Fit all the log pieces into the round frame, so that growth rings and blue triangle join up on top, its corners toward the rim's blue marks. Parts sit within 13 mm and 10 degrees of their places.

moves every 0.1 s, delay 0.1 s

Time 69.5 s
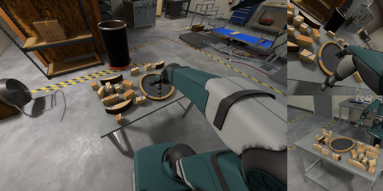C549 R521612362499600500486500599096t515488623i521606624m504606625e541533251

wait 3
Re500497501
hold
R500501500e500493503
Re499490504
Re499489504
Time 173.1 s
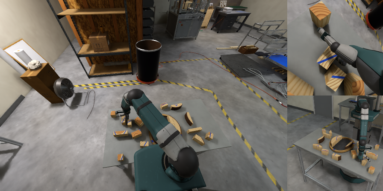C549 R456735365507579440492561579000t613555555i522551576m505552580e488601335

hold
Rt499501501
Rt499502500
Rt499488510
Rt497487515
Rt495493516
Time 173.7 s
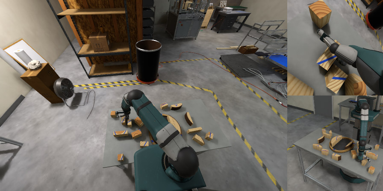C549 R456736365506580440492560579000t611550561i522551576m505552580e488603335

Rt484513517
Rt481517513
Rt481518509
Rt480518503
Rt480517499
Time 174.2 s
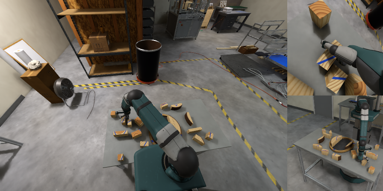C549 R456736365506580440492560579000t590563583i522551576m505552580e488603335

Rt480516497
Rt479514495
Rt479512493
Rt479512492
Rt479511493
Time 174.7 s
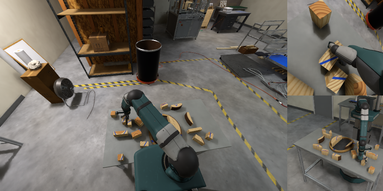C549 R456736365506580440492560579000t572579579i523552577m505552580e488603335

Rt486507498
Rt492503501
hold
R501499502
R501499505t491505499
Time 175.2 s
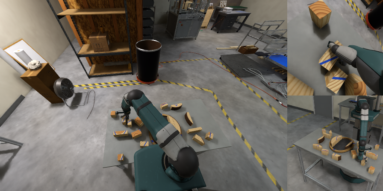C549 R456736365506580440492560579000t573580578i523552577m505552580e488603335

R500499510
R500500512
R500500510
R500500507
hold
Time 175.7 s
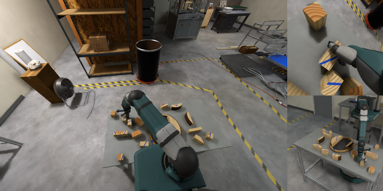C549 R456736370506580440492561579000t573580579i523552577m505552580e489605336

hold
hold
Rt515492497
hold
Rt515492497
Rt514490496
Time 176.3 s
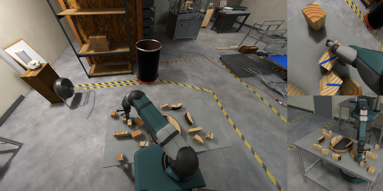C549 R456736370506580440492560579000t585574576i522552576m505552580e489605336

Rt513489496
Rt512489495
Rt512488495
Rt510489495
Rt506493496
